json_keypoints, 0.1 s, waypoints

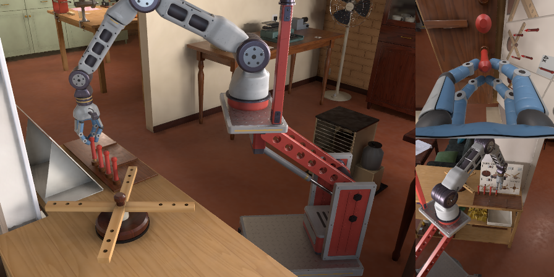R 850 22 858, 0 0 -100, 80 60 0, 13, tips 19 -14 147, 18 15 147, -18 7 147, -18 -6 147. Base. Camera 471 1413 1548, -6 -89 -45, -100 6 1
{"arm": {"points": [850.1, 22.3, 978.0, 836.8, 12.3, 858.0, 863.5, 32.3, 858.0], "thumb": [18.6, -14.1, 146.7], "index": [18.4, 15.2, 147.0], "middle": [-18.4, 7.3, 147.2], "ring": [-18.4, -5.7, 147.2]}, "base": [0.0, 0.0, 0.000]}

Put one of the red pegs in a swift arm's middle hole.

{"arm": {"points": [849.9, 22.6, 979.4, 842.0, 16.4, 859.4, 858.1, 28.2, 859.4], "thumb": [18.6, -5.0, 142.6], "index": [18.4, 1.0, 140.3], "middle": [-18.4, -8.4, 139.4], "ring": [-18.4, 10.5, 139.0]}, "base": [-0.1, 0.0, 0.000]}
